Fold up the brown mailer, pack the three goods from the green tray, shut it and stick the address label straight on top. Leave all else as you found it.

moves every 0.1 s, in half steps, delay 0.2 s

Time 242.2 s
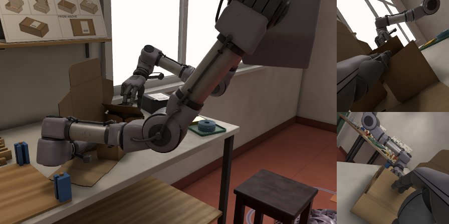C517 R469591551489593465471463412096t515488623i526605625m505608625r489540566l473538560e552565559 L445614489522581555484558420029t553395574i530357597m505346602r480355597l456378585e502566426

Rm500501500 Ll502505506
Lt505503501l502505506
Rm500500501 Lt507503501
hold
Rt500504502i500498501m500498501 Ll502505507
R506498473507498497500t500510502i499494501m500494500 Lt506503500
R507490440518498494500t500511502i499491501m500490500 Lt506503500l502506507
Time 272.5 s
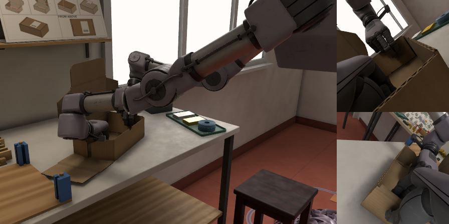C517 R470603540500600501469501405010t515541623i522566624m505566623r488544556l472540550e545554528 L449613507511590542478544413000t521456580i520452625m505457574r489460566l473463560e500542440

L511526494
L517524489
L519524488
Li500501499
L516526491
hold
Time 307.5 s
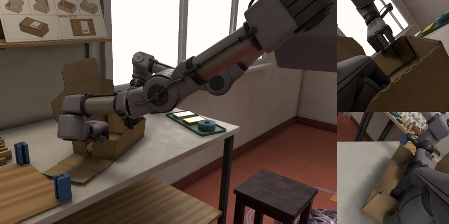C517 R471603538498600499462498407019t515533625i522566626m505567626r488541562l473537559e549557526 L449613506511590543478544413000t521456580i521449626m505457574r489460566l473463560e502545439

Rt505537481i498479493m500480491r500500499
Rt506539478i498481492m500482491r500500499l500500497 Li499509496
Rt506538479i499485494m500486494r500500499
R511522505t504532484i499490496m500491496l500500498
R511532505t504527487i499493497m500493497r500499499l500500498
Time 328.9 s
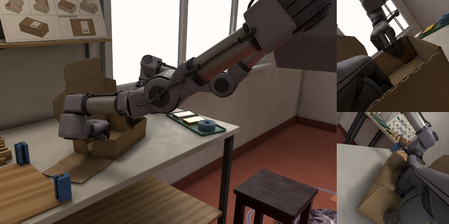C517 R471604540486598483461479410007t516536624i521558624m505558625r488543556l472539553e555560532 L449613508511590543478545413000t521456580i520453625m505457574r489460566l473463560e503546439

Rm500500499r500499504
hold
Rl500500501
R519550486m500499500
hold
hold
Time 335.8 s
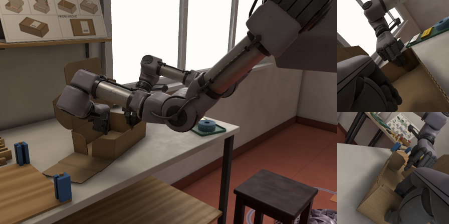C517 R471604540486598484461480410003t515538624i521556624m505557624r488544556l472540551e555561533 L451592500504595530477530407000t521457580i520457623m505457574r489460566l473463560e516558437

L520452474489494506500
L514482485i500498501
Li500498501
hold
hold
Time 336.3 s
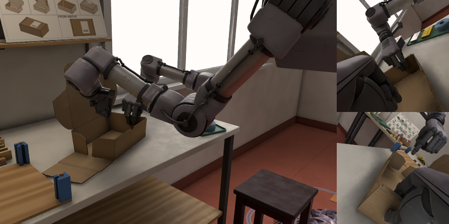C517 R471604540486598484461480410003t515538624i521556624m505557624r488544556l472540551e555561533 L453583496500597524480523405000t521456580i520454624m505457574r489460566l473463560e520561439

L507504495498500500500
Li500499500
Lt507493504i501488503m500499506r500500501
Lt521478508i504454504m500490531r500501515l500501506
Lt530465506i507426490m500448551r499474547l499493527
Lt527458496i508425473m500404529r494423547l492457543
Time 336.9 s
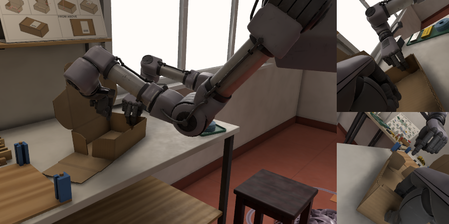C517 R471604540486598484461480410003t515538624i521556624m505557624r488544556l472540551e555561533 L453583496500597523480523405000t530448586i522436629m505456585r489461570l473463561e520560439

Lt513460485i506449469m500407497r492403516l484421522
Li503475479r493423482l484425495
Lt495488493i501493494m500484488r497474486l492465487
Lt496499501m500502501r499495496l498492494
Lt497508509i499509508m500549519r503527516l502508506
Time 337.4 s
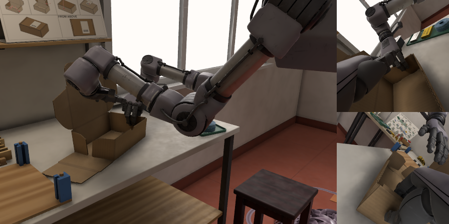C517 R471604540486598484461480410003t515538624i521556624m505557624r488544556l472540551e555561533 L453583496500597523480523405026t557397575i530361602m505352608r480361603l457383590e520560439

Lt492515515i498517513m500596498r507577509l509540514
Lt483520515i497523516m500594457r508597469l516575492
Lt482516510i498515509m500554443r505567443l513568459
Li499511505r501522449l506534453
Lt495506503i499507503m500501488l501506474
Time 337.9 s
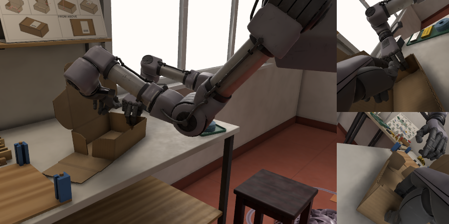C517 R471604540486598484461480410003t515538624i521556624m505557624r488544556l472540551e555561533 L453583496500597523480523405000t539416593i527383619m505459580r489462582l473458584e520560439

Lt497503502m500500493r500499493
Lt498501501i500502501m500499495l500500496
R526554485 L506504493t499501500 B500499500
R524554483 L504504491r500500499 B499498500
R521552480 L503504488t500500499 B499497500
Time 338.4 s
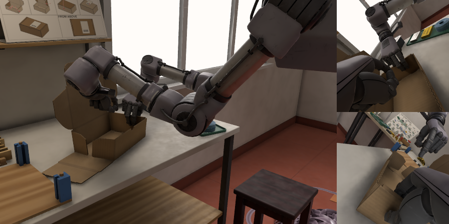C517 R471604540486598484461480410003t515538624i521556624m505557624r488544556l472540551e555561533 L453583496500597523480523405000t533422595i526390621m505460564r489463559l473464555e520560439

R519552478 L501506484 B499495500
R518552475 L498504483 B498493500
R514554474 L498504483 B497492500
R512554472 L496504479 B497491499
R513552470 L495506478 B497491499
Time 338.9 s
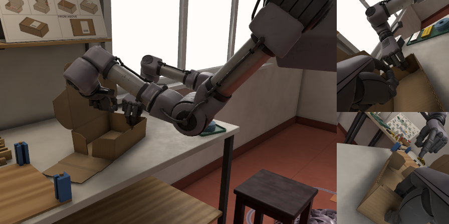C517 R471604540486598484461480410003t515538624i521556624m505556624r488544556l472540551e556560533 L453583496500597523480523405000t533422594i526390621m505460564r489463558l473464554e520560439

R511552470 L493504476 B496490500
R509552467 L491504474 B496488500
R508552465 L489504473 B496487500
R506552462 L488504473 B496486499
R506554462 L488504471 B495486499
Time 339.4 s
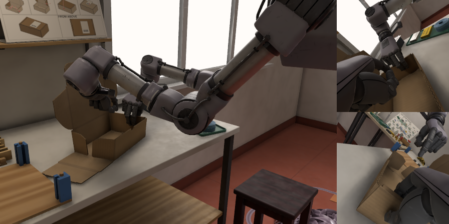C517 R471604540486598484461480410003t514538624i521556624m505556624r488544556l472540551e556558535 L453583496500597523479523405000t533422594i526390621m505460564r489463558l473464554e520559440

R504552462 L488504471 B495485499
R504552462 L486504470 B495484500
R504552462 L486506468 B495484500
R504552462 L486504470 B495485499
R504552462 L484504468 B495485499
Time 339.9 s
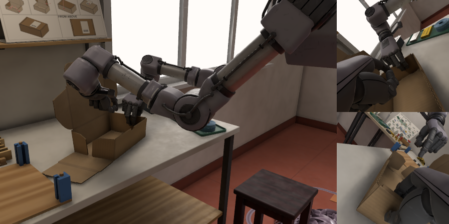C517 R471604540486598484461480410003t515538624i521556624m505556624r488544556l472540551e558555538 L453584496500597523479523405000t533422594i526390621m505460564r489463558l473464554e521557441

R504552462 L486504470 B495485500
R504552462 L486504468 B495484500
R504552462 L488502473 B495485499
R506552464 L488502473 B495486499
R507552467 L488504473 B495486500
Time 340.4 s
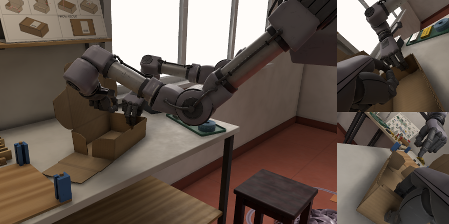C517 R471604540486598484460480410003t514537624i521556624m505556624r488544556l472540551e559551541 L453583496500597523479523405000t533422594i526390621m505460564r489463558l473464554e522555443

R509552467 L488504473 B496487500
R511552470 L491504477 B496488499
R513552470 L493504478 B496489499
R514552474 L494504480 B497490500
R516552475 L494504482 B497491500
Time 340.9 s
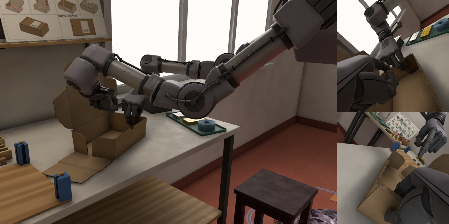C517 R471604540486598484460480411003t514538624i521556624m505556624r488544556l472540551e559546545 L453584496500597523479523405000t533422594i526390621m505460564r489463558l473464554e523552445

R517552477 L495502485 B498493500
R521552480 L499502485 B498494500
R522552482 L497502487 B498495500
R524552485 L500502490 B499496500
R526552485
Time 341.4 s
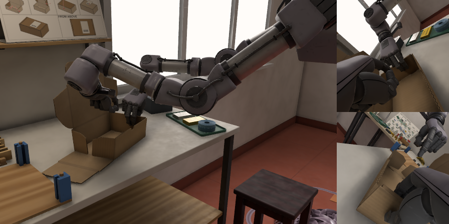C517 R471604540486598484460479410003t515537624i521555624m505556624r488544556l472540551e559542548 L453584496500597523479523405000t533422594i526390621m505460564r489463558l473464554e524549447

L503502495
hold
hold
hold
R505500495500500500500t506537480i499485493m500485491 L526506512495500503500
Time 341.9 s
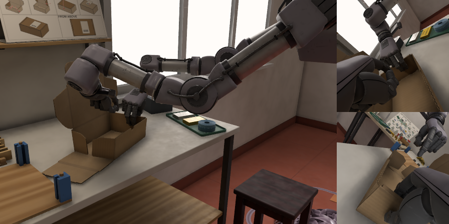C517 R471604540486598484461480410003t515537624i521555624m505556624r488544556l472540551e559541548 L453584496500597523479523405000t533422594i526390621m505460564r489463558l473464554e523549447

Rt504530486i499489495m500489494 L547508527492498508500
R506500493t503522491i499492497m500492496r500500499 L560512536492498510500
R503500497t502515494i500495498m500495497 L551508538492498510500
R503500495t502512496i500497499m500496498 L550508535492498510500
R505500495t501510497i500498499m500497498 L553512536490498508500
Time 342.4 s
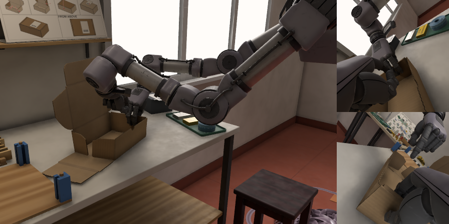C517 R471603540485598485461480410004t515537624i521556624m505557624r488543556l472540551e560543547 L464585503493598517479515403000t533422594i526390621m505460564r489463558l473464554e535559453

Rt501508498m500498499 L540512540489500506500
Rt501507498i500498499 L523512544489500504500
Rt501506499i500499500m500498500r500499501 L516510549489498502500
Rr500499502l500499501 L517510543489498502500
Rt500505499m500499500r500499502l500499502 L513506525
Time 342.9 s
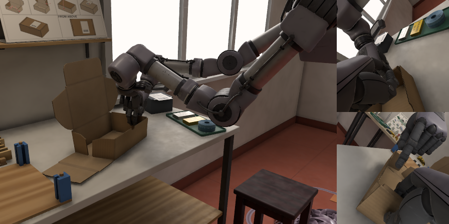C517 R472603539485598484461480410006t515536624i521557624m505558625r488543555l472540551e560544547 L473588514487599508480505402000t533422594i526390621m505460564r489463558l473464554e545562467

Rr500499502
Rm500498499r500499502
Rl500499501 L498502500
Rt500504498m500499499l500499501
Rr500500501
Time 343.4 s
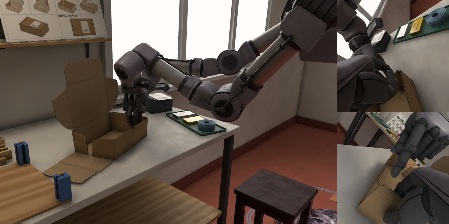C517 R472603539486598484461480410007t515536625i521558625m505558625r488541559l472539553e560544547 L475589517487599505480502402000t533422594i526390621m505460564r489463558l473464554e547561471

Ri500499500l500500501
hold
R498500500r500500501 L498502498
Rt500504499
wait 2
R500506498t500508498i500498499m500497499 L500502500
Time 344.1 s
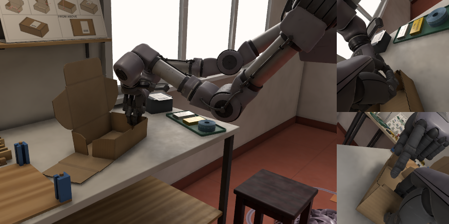C517 R472603539485598484461480410007t515536624i521558625m505558625r488541560l473539554e560543547 L475589517487599505480502402000t533422594i526390621m505460564r489463558l473464554e547561471

R500516498t501512496i500496498m500496498r500500499l500500499
R502524498r500501498l500501498
R505534497m500497499r500501498
R507540497r500500498l500501498
R509542498t501512497
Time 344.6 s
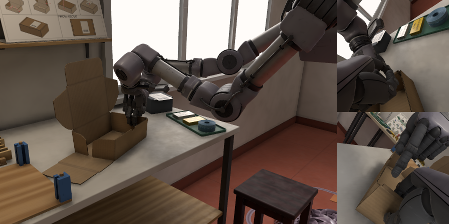C517 R472604539484597485462479410006t515535624i521556624m505556624r488544557l472540552e560543547 L475589517487599505480502402000t533422594i526390621m505460564r489463558l473464554e547561471

hold
hold
R511540498i500499500
hold
hold
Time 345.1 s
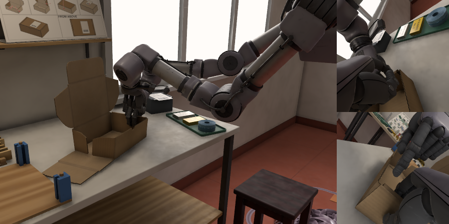C517 R471605539481597486462480410006t516533625i521555623m505555624r488543555l472540551e561544546 L475589517487599505480502402000t533422594i526390621m505460564r489463558l473464554e547561471

Rt500512497i500501500
R513536497t500511497m500501500
R515536497t500510498i500501501
R515538497t500509498i500501501r500499502
Rm500501501l500500501
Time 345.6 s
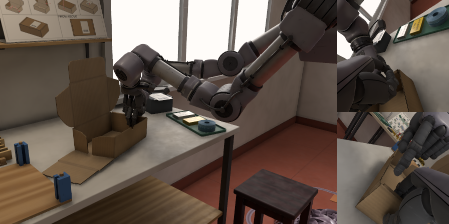C517 R471605539481597487462480410008t515533625i521556624m505556624r488543555l472540551e561545546 L474589517487599505480502402000t533422594i526390621m505460564r489463558l473464554e547561471

R515540497t501509498i500501500r500499503l500499502
R515542497t501508498r500499504
R502502498500500500500r500498504
Rl500500501
Rt500507498r500499502
hold
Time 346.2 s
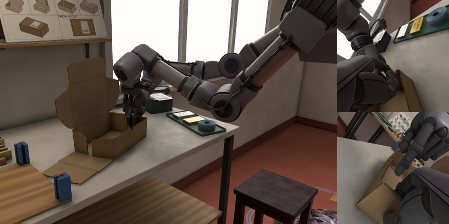C517 R471605539480597487462480409008t515534625i521557625m505557625r488542558l473539554e562546545 L475589517487599505480502402000t533422594i526390621m505460564r489463558l473464554e547561471

R500504498
hold
Rt501516495i500496499m500496498 L493496486502500498500
R502502498t503530487i499489495m500489494 L479486465509500496500
Rt506541477i499482492m500483490r500500499l500500499 L468480448514500493500
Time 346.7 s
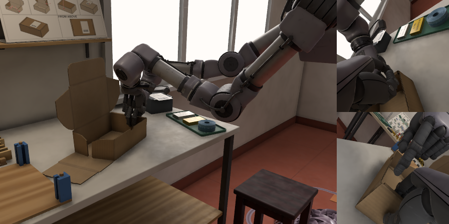C517 R471605539481597487462480410007t515535625i521557624m505557625r488542559l473539554e561545546 L474589516487599505480503402000t533422594i526390621m505460564r489463558l473464554e546561470

R503502497m500483490l500500498 L467478444514500491500
R502502498500500500500t506540477i499482492m500483490r500501498l500501498 L467482437514494493500
L465490425511482494500
Rr500500498l500501499 L465498415509472496500
L466500413507470495500
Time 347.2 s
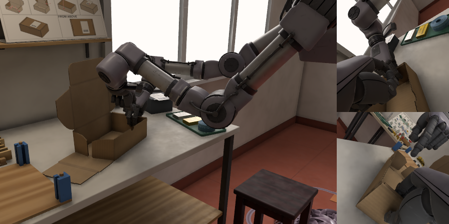C517 R472605539481597487462480409003t514537624i521555624m505556624r488543558l472540552e562546545 L466584500493598517487516402000t533422594i526390621m505460564r489463558l473464554e537561450

L465500417507470495500
L463500414509470496500
L467500419509472496500
L467500417507470495500
L464498421507470495500
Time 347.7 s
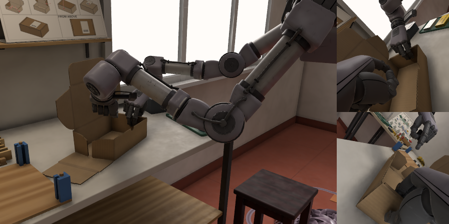C517 R472605539481597487462481409003t514537624i521555624m505556624r488543557l472540551e562546545 L455583475491597522518523405000t533422594i526390621m505460564r489463558l473464554e537561425

L464498421509470496500
L473498437507478497500
L488502469502490498500
hold
hold
